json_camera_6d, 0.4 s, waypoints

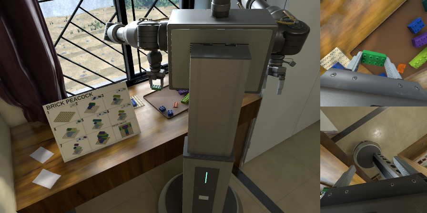R 573 -90 1197, -1 95 32, 22 31 -93, 110. L -22 -131 1510, 5 78 63, 95 16 -27, 62. Base. Camera 924, -5 -78 -63
{"right": {"position": [0.573, -0.090, 1.197], "rotation": [0.976, -0.056, 0.210, 0.217, 0.311, -0.925], "gripper": 0.110}, "left": {"position": [-0.022, -0.131, 1.510], "rotation": [0.310, -0.609, 0.730, 0.949, 0.156, -0.273], "gripper": 0.062}, "base": [0.000, 0.000, 0.000]}

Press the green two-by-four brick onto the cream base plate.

{"right": {"position": [0.573, -0.090, 1.197], "rotation": [0.976, -0.056, 0.210, 0.217, 0.311, -0.925], "gripper": 0.110}, "left": {"position": [-0.112, -0.116, 1.499], "rotation": [-0.136, -0.618, 0.774, 0.989, -0.125, 0.074], "gripper": 0.052}, "base": [0.000, 0.000, 0.000]}
